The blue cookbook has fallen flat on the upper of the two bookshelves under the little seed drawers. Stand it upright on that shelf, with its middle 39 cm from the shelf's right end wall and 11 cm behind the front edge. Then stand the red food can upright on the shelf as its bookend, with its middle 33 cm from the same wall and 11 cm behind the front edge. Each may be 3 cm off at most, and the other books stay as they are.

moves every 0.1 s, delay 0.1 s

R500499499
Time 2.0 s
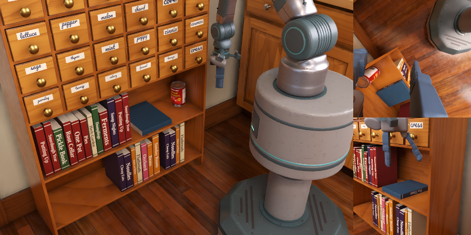C533 R544707622500600499488499401090e557551600

R498504498501503501500
R493511496503506502500
R488520493505511504500
R484527491507514505500
R482530491507517507500
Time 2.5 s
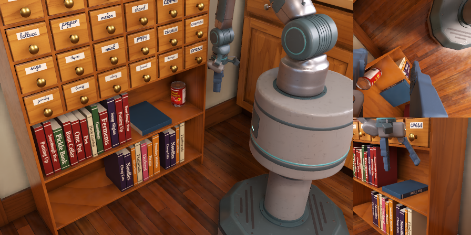C533 R540715620496600505475504403090e552557602

R481529491507518508500
R479526492507518510500
R479524493508517510500
R479522496508516511500
R478520497508516512500
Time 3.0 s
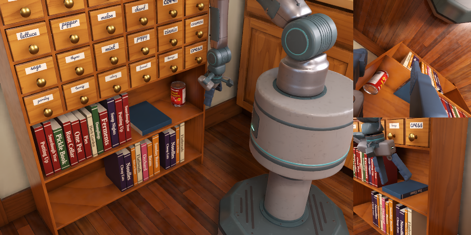C533 R529729617485597520446510416090e540571603

R477518499507515513500
R476516501507515513500
R476513503507514514500
R475511503506513516500
R474509503506512517500
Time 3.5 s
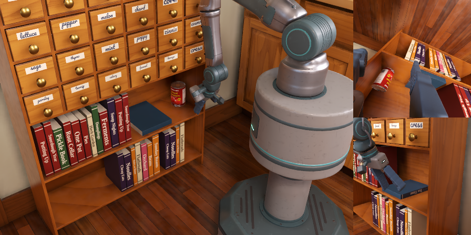C533 R518736617473590535427504432090e531583601

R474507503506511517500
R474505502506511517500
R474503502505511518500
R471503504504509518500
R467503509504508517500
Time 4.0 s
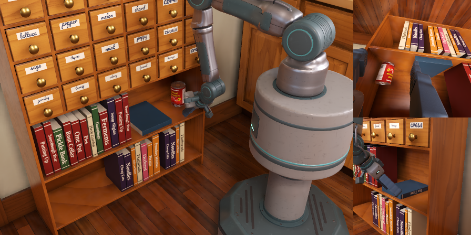C533 R505740619457576549416486448090e523596597

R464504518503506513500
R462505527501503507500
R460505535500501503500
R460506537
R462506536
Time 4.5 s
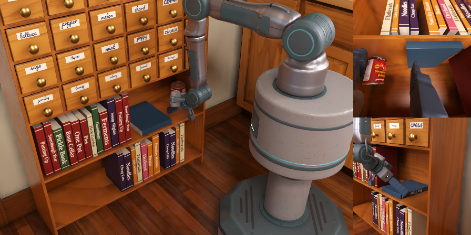C533 R484744633450567555415474453090e520606595

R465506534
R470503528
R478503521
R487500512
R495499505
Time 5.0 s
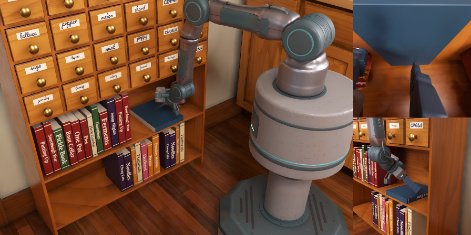C533 R470747646450567555415475453090e520611596

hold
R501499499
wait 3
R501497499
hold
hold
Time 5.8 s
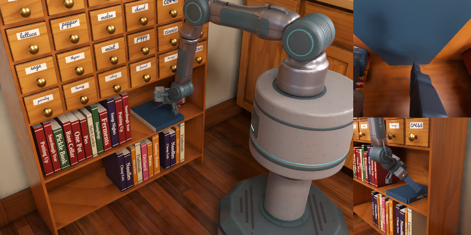C533 R470746646450567555415475453090e520611596

hold
R508501503
R515503506
R522506508
R522505509
R519505507
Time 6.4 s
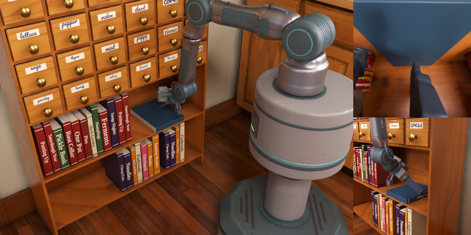C533 R476749648450567554415475453090e524613600

R514503506501500500500
R508501502
R504499501
hold
hold
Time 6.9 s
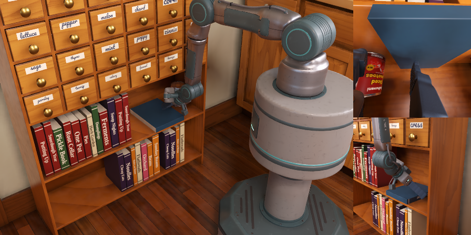C533 R481750651450567555415475453090e526614602

R500499500
R500503500
R500508499
R501509499
R501507499
R501506500
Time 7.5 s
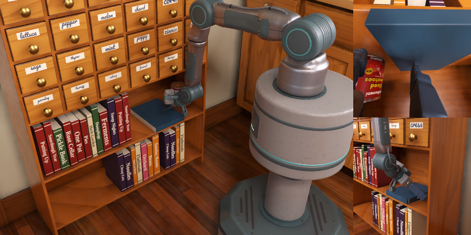C533 R481753651450567555415475453090e526617602

R501506498
R504506491
R508506482
R511506474
R513507472
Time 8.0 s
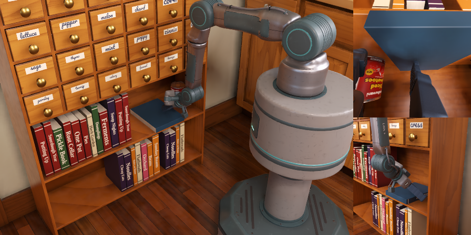C533 R481753649449565556416474453090e526617602

R512507472
R513507471
R512506473
R511506477
R507506484
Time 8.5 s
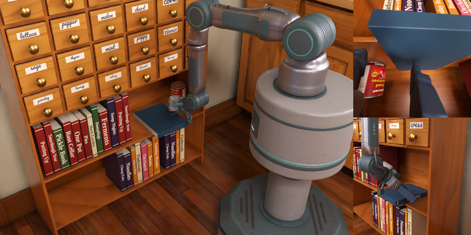C533 R486753636449565556416474453090e522616598

hold
hold
hold
R504493494496498502474
R508487489492496505500
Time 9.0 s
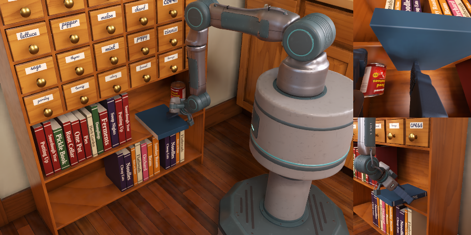C533 R488753634448566555416473453090e522615598

R512484491490495509500
R515488492489494511500
R518491494488494513500
R519492495487494514500
R520494495487493514500
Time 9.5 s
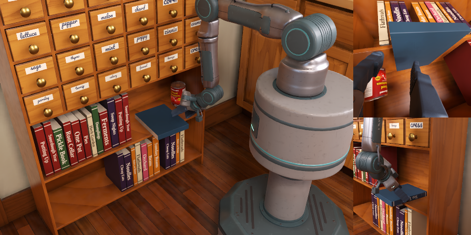C533 R495747630432564537427449454064e535612611

R520494495487493514500
R520494495487493515500
R520493495487493515500
R520495495487493514500
R518496495487493514500
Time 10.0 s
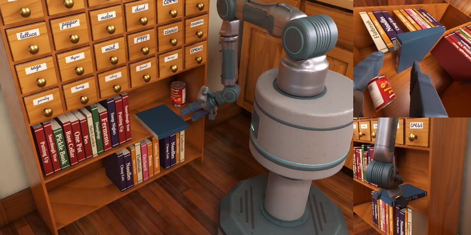C533 R504745628415551515448424461064e557618624

R514500496487494514500
R512503497487494514500
R509506498487493514500
R508508499488493514500
R507509499488494514500
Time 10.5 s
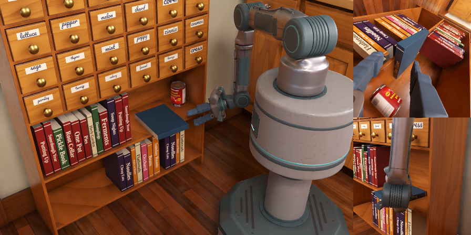C533 R510747627405530496472407476064e573633627

R507508499487494514500
R507508499487494514500
R506508499488494513500
R495508496490495512500
R482506494492496509500
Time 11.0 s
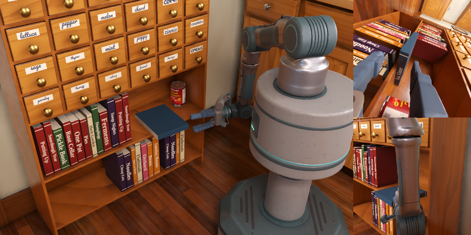C533 R512752626402505482496400496064e579655621

R469504492495498505500
R465501493
R469502493
R478504495
R489503498
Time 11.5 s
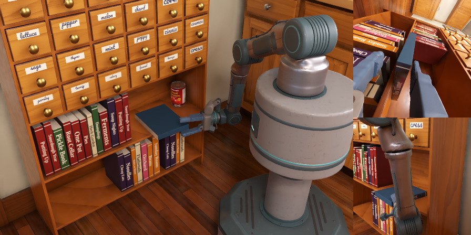C533 R498754623402500479500400500064e569663615

R496500500
hold
hold
R500498499501501500460
R500498499500500500460
R500498499500500500460
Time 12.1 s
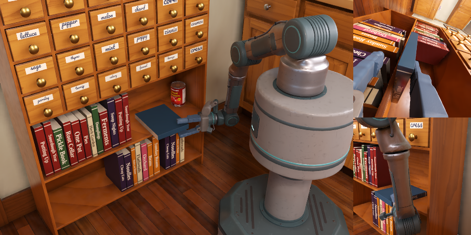C533 R496755623402500480500400499063e568663614

R501499500500500500460
R501499500500500500468
hold
hold
hold
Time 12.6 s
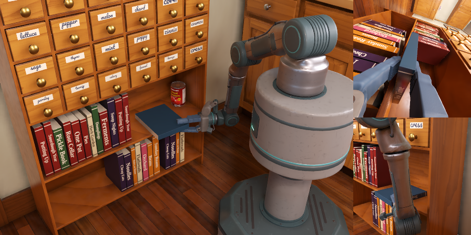C533 R496755623402501480499400500025e568663614

R501498498501502501500
R503499497501506501500
R504499495501510501500
R504498494501514501500
R503498493501516501500
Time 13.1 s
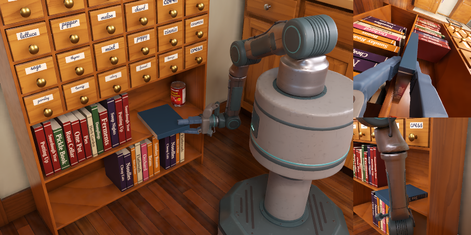C533 R498755621400500493500400500025e567661615

R502498492501516501500
R500498491501516501500
R500498492501517501500
R499498492501516501500
R499498494501513500500
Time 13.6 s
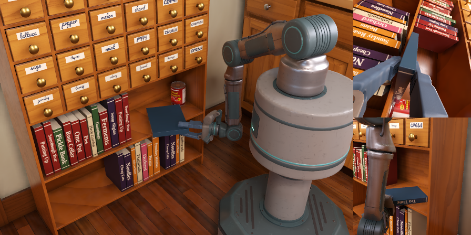C533 R498755618403500524500400500025e557661610

R499498495501510500500
R499498497501508501500
R499498497501506500500
hold
hold
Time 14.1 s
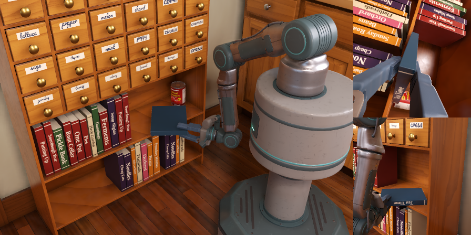C533 R498755616407501536500400500025e550662606

hold
hold
hold
R500498500501500501525
hold
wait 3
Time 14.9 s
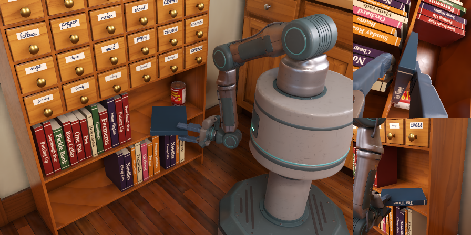C533 R497755616407500536500400500050e550662605

hold
R501498500500499500500
R501495502500497500500
R500494505500494500500
R500495509500491500500
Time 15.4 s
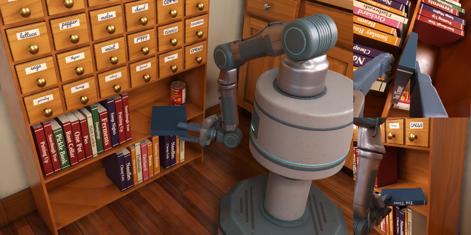C533 R498754617406500533500400500050e552661608

R500498512500487500500
R500498515500484500500
R500498516501483499500
R501498515501484499500
R501500512500487499500
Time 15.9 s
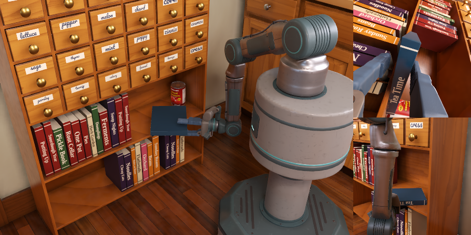C533 R497754624401500511500400500050e562660614

R500502508500491500500
R499502504
hold
R500499500500500499500
hold
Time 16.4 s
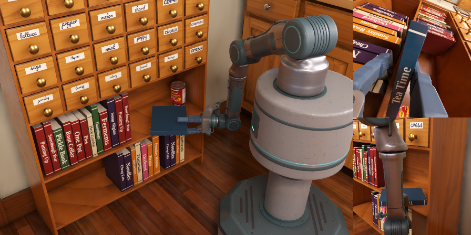C533 R497755627400500500500400500050e567662614

hold
R500499499500500500460
R500499499500500500460
R500499499500500501460
R501498499500500501460
R501498499500500500471
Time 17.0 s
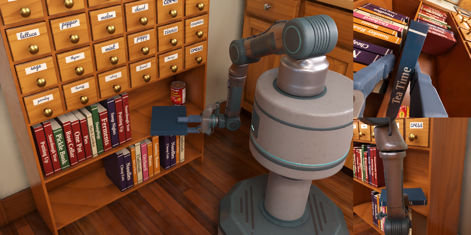C533 R497755627400500500500400500025e567662614

hold
R500497500501500500500
R501495499504502500500
R502492498508505500500
R503489497513509500500
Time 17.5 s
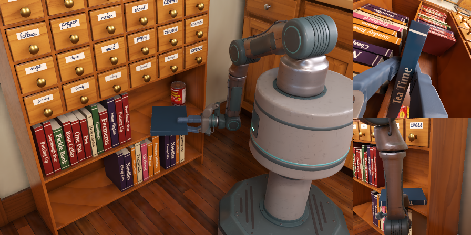C533 R497755626400501502499400498025e566659615

R502486497515510500500
R500485497516511499500
R498485497516511499500
R495486498517511499500
R492487498517511498500
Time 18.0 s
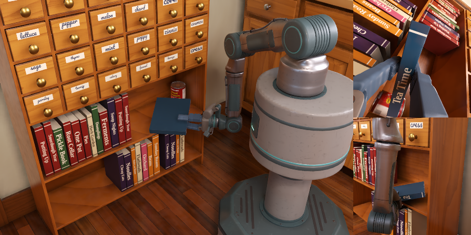C533 R498750625402502519494403477026e561654616

R489487499517511497500
R487488498517511496500
R484489498517510496500
R482490499516510495500
R479491499516510494500
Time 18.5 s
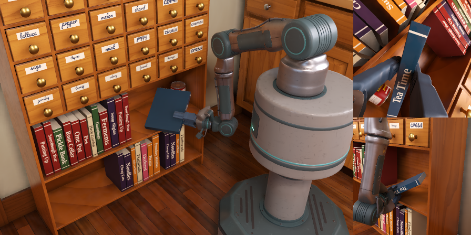C533 R491744625408500539479415451025e543650608

R477491498516511493500
R475492497516510492500
R474492497515510491500
R472493497515510490500
R470494496515510490500
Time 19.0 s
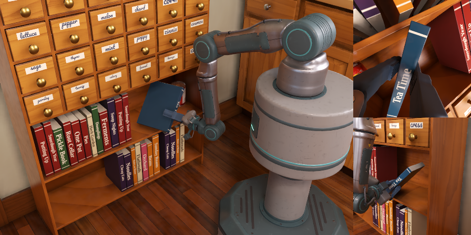C533 R480741624417499556458434437025e525647592

R468495495514509489500
R467496494514509489500
R466496493513509488500
R466497491513508487500
R465497490512508486500
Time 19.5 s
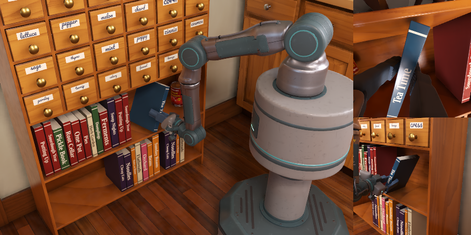C533 R464740622428499569437460433025e512646574

R464498489512508487500
R464499487512507487500
R467500485512505487500
R473499485510503489500
R479500486507502491500
